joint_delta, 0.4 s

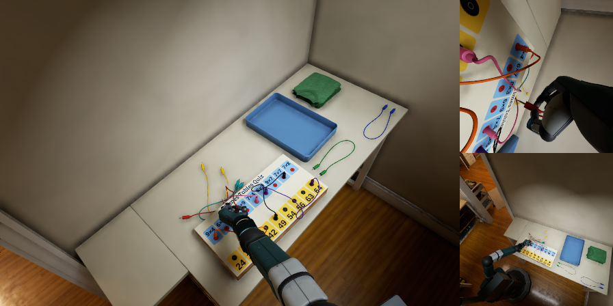R joints 93 16 120 -16 -76, -1 -591 141, -62 -59 -52, 74 -66 -13, 1, tips 17 35 107, 19 55 109, 7 45 63. Torso joints 486. Base. Camera 185 -127 1098, -23 -57 -79, -88 46 -8

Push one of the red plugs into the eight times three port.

R496564557286537499t503518490i504483489m500500500 B500500500
